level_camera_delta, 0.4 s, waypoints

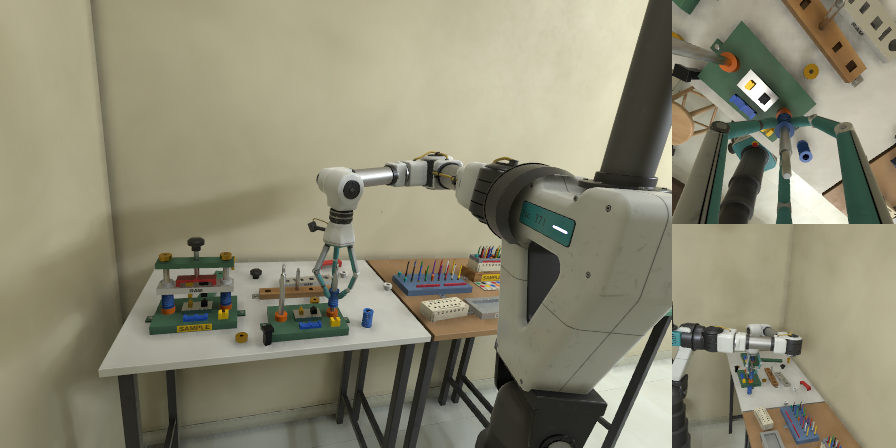R 36 423 783, 1 100 1, 85 -2 53, 22, tips 0 -17 199, 16 9 199, -15 9 199. Base. Camera 515, 3 28 96, 100 -10 0

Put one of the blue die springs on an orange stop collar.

R500516500500500500487t500499500i500501500m499500500 B500500500
